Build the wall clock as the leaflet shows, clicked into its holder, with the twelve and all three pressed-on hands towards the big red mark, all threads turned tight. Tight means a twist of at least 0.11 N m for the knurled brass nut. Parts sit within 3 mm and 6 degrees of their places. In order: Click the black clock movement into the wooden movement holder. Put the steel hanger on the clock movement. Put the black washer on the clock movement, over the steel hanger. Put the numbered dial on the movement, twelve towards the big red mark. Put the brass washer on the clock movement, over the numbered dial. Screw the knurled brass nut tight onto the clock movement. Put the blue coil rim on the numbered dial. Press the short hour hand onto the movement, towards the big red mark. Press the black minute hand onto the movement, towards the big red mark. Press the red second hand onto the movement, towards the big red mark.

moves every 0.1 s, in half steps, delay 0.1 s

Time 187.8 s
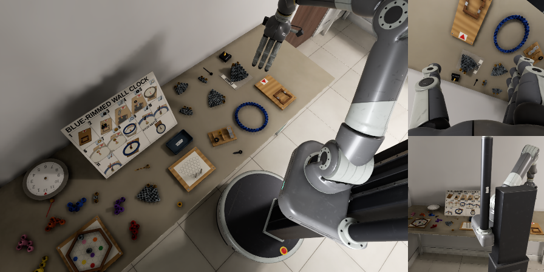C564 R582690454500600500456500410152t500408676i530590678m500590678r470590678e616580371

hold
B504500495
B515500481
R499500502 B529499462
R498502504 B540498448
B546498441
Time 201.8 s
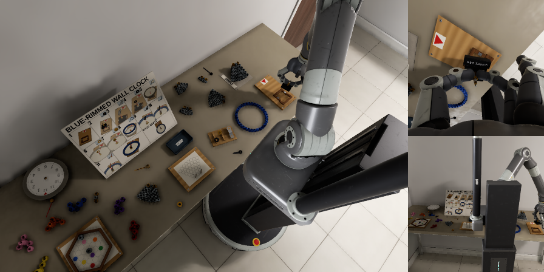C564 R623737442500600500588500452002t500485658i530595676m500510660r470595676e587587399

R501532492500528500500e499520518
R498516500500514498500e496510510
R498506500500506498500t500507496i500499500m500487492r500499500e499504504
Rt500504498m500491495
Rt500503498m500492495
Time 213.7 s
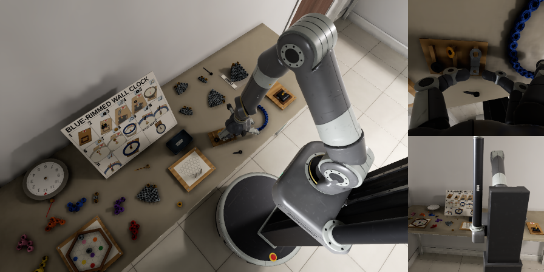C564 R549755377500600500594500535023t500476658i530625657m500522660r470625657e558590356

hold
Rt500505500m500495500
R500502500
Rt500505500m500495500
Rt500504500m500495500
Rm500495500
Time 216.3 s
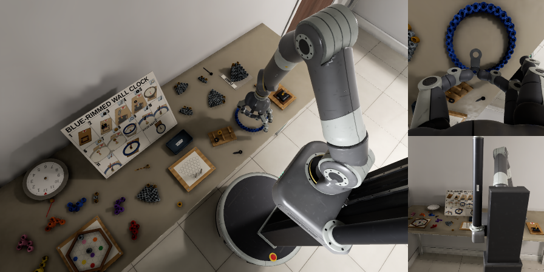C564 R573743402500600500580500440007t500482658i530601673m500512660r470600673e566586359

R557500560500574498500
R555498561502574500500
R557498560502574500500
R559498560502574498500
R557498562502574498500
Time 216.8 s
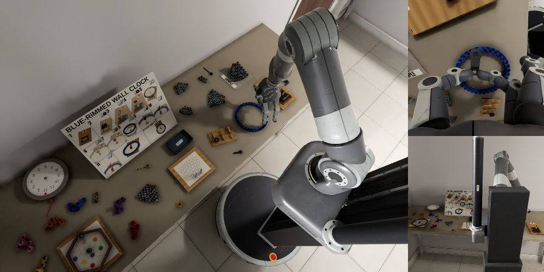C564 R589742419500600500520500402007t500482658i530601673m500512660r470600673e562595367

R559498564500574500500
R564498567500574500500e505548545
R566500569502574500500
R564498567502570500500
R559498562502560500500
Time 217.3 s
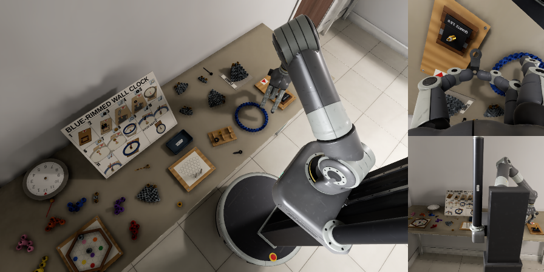C564 R607742437500600500450500413007t500482658i530601673m500512660r470600673e563609379

R545498550502544500500
R532500531500528500500e503534521
R516500515500514498500e492530511
R505500507502504498500e488520502
Re492510501
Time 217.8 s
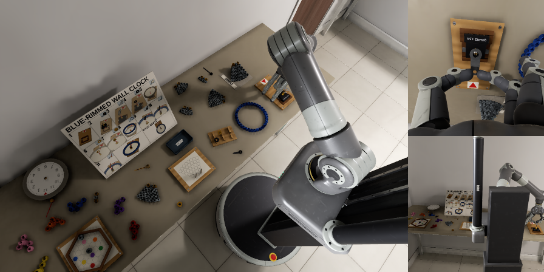C564 R616742447500600500426500433007t500482658i530601673m500512660r470600673e563618384

hold
R500500500500500500500
hold
hold
R498512500
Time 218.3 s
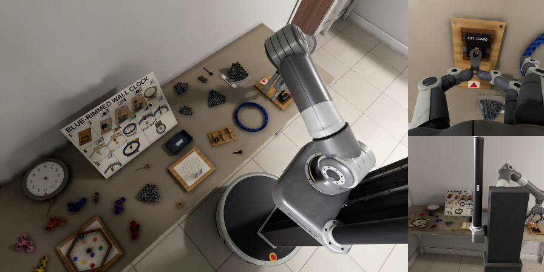C564 R616742447501600500426501433007t500482658i530601673m500512660r470600673e563618384

R496524499502500500500
R496528501
R500522500
R500518500
R500514500
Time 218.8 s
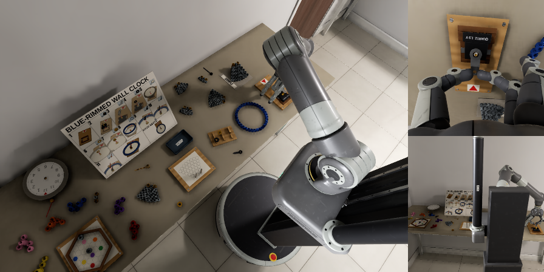C564 R615748447500600501426501433007t500482658i530601673m500512660r470600673e563622385

hold
hold
hold
R500506500
R500512500
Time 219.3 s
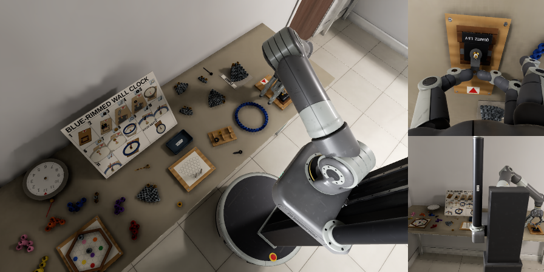C564 R615749447500600501426501433007t500482658i530601673m500512660r470600673e563622386

R500514500
R500512500
R500512498
R500512498
R500508500
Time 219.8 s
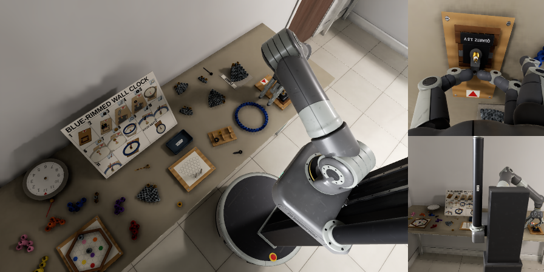C564 R615753447501600501426501433007t500482658i530601673m500512660r470600673e563625387

hold
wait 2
R500496500t500500499i500506497m500499499r500507497
R500490500t500495500i500516490m500506500r500517490
R500482498t500492500i500520486m500511500r500517489
R500462498t500492501i500516489m500512501r500516489
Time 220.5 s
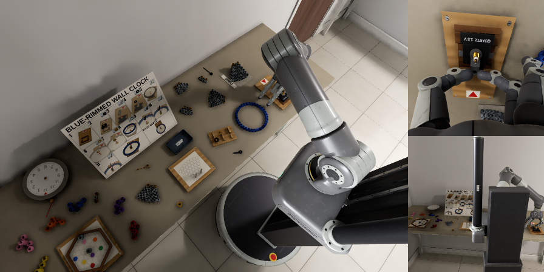C564 R615752447500600501426501433011t500480658i530611668m500515659r470611668e563623386

R500442500498500500500t500495500i500511491r500511491
R500438502m500503500r500507494
R500450500
R500472500i500501499
hold
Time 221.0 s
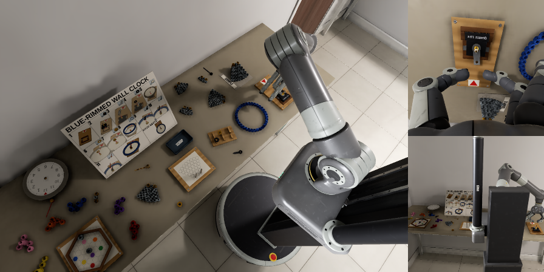C564 R615738447500600501426501433027t500474657i530624657m500524660r470624657e562616382

hold
R500500500
R500502500
R498514500500496502500t500503499i500498502m500496498r500498502
R496530497500492502500t500501500i500501500m500499500r500501500
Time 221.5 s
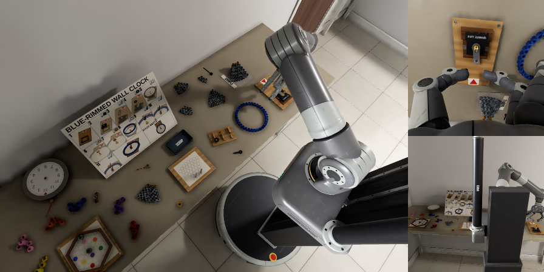C564 R615740447500600500427500431024t500475657i530624657m500522659r470624657e563616383

R496544497500490500500t500504499i500497502m500494498r500497502
R496552497500490500500t500507497i500493506m500490496r500493506
R498546500500494500500t500499501i500500499m500501501r500500499
R500536500500498500500t500498501i500503497r500505496
R500526498i500504497r500504497
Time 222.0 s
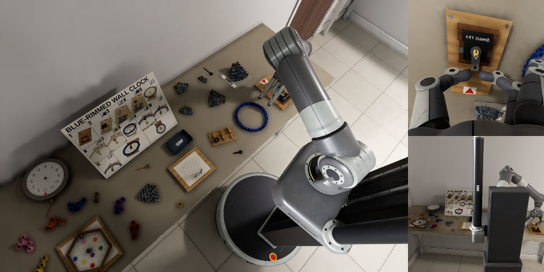C564 R614752447500600499432499427021t500476657i530618663m500521659r470619662e563623386

R500518498r500503497
R500510500r500505496
Ri500505496
Ri500505496
Ri500504496
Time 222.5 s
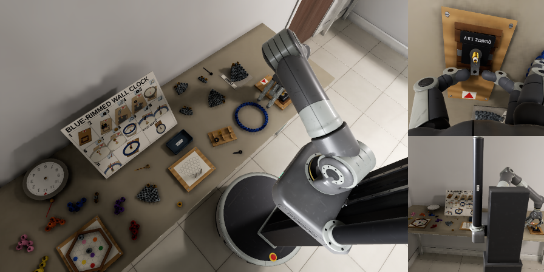C564 R614754447500600500432500427024t500475657i530623659m500522660r470624657e563625387

Rt500504500m500496500
Rt500505500i500502498
Rm500495500
Rt500504500m500496500
Rm500496500
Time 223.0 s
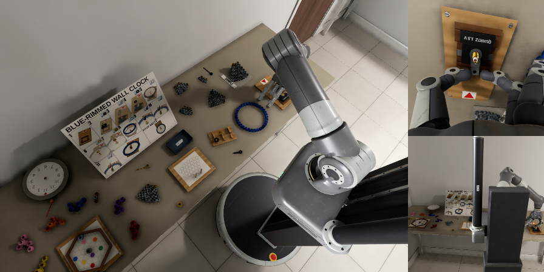C564 R614754447500600500431500427014t500480658i530621660m500517660r470625657e563625387

Rt500503500m500496500
Rt500499500m500496500
Rm500496500
Rm500495500
Rm500495500
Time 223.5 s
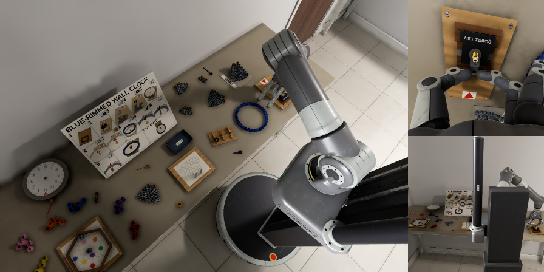C564 R614754447500600500431500427009t500480658i530622660m500512660r470625657e563625387

Rt500502499m500499499r500499501
Rt500504498i500499501m500498497r500495505
Ri500495504r500493506
Rt500504499i500493505m500496498r500492507
Ri500493505r500493506
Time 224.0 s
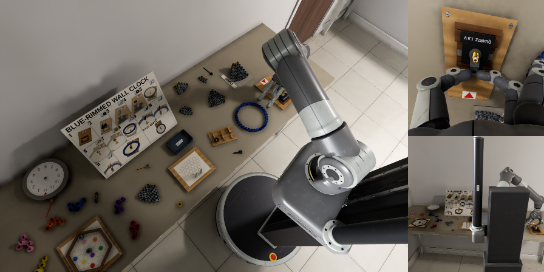C564 R614754447500600500431500427007t500481657i530617664m500511659r470617664e563625387

Ri500492505r500495503
Ri500492505
Ri500492505r500499501
R502500500500502500500i500492505
R502500502500506500500i500493504
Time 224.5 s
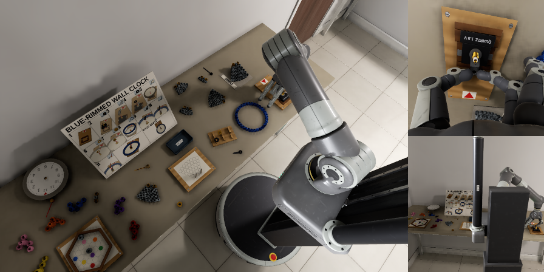C564 R615754447500600500431500428007t500481658i530604672m500511660r470609670e563625387

R502500502500508500500
R502500502500508500500
R502500502500508500500
R502500502500506500500
R500500502500504500500
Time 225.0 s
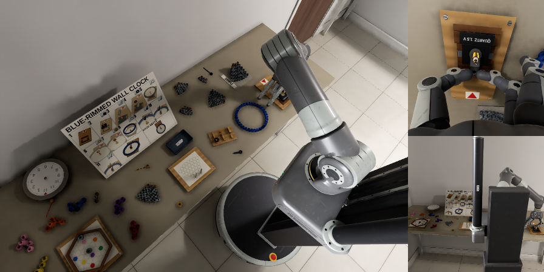C564 R615754448500600500426500433007t500481658i530601673m500511660r470610669e563626387

R500500500
hold
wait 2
R500496500t500501499i500506497m500500499r500505497
R500490500t500496500i500516490m500507500r500509493
R500482500t500493500i500518488m500512500
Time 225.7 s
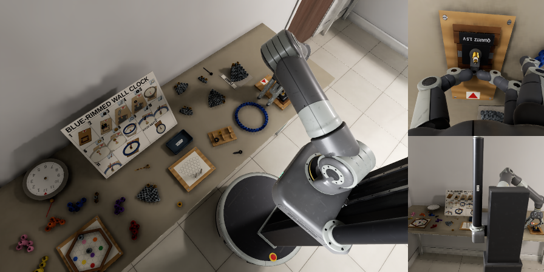C564 R615753448500600500425500433007t500482658i530604672m500512660r470612668e563625387

R500460500t500492500i500515489m500512500r500509492
R500440500i500511491m500507500r500508493
R500438498
R500448498t500499500
R500470500
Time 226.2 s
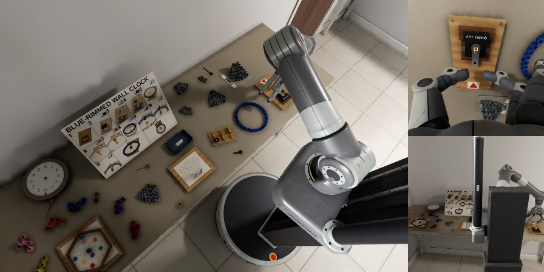C564 R615740447500600500425500433027t500474657i530624658m500524660r470624657e562617383

hold
R500500502
hold
hold
hold
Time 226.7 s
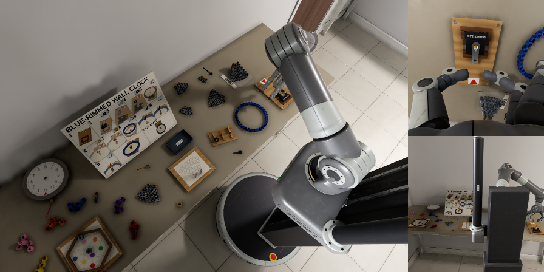C564 R615738448500600500425500433027t500473658i530624657m500524660r470624657e562616383

R484500485500490500500
R465502466500478500500
R442502446500462500500
R424504429500448500500
R413504420500436500500
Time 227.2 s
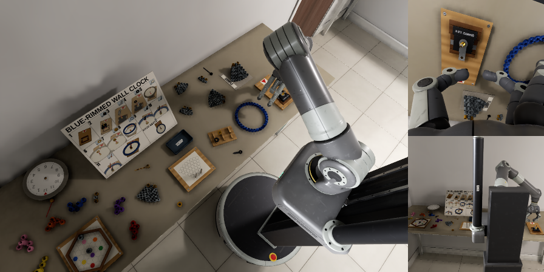C564 R603739437500600500447500415027t500473658i530624657m500524660r470624657e557609374

R408504417500428500500e482440434
R408504417498424500500
R410504417498422500500
R412504417498420500500
R412504417500420500500
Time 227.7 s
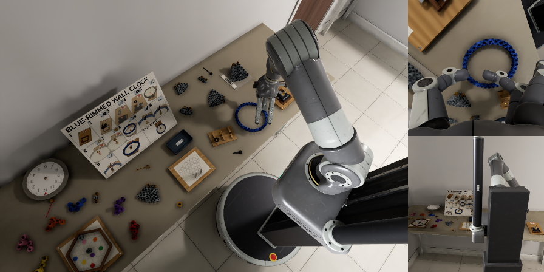C564 R578740414500600500518500402027t500474658i530624657m500524660r470624657e553594356

R411504419500420500500
R413504422498420500500
R411504419498420500500
R410504417498422500500
R408502417498424502500e497480457
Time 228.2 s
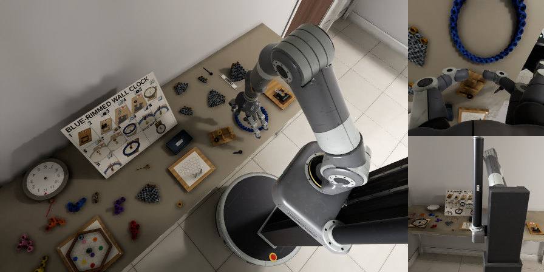C564 R553741391501600500582500443027t500474658i530624657m500524660r470624657e552586341

R410504417498428502500e496484461
R415504422500436500500
R422504429500446500500
R440502444500460502500
R461502464500476502500
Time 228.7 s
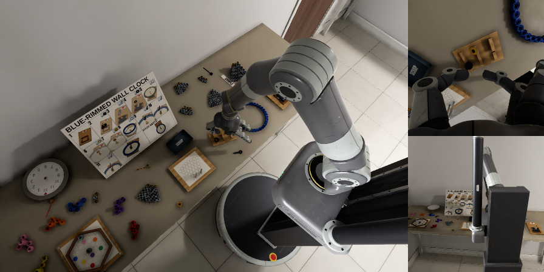C564 R531742371501600501600499496027t500474658i530624657m500524660r470624657e548584329

R482500483498490502500
hold
R500500500500500500500
hold
hold
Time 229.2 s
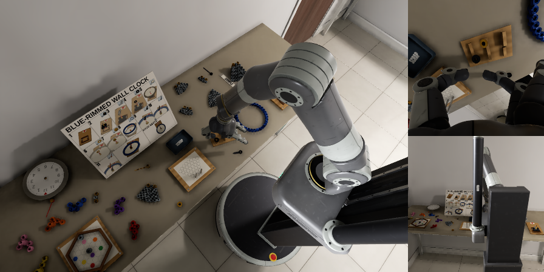C564 R529742368500600500600500501027t500474658i530624657m500524660r470624657e548584328

R499518508
R500536514
R500546512
R499546506
R500536502
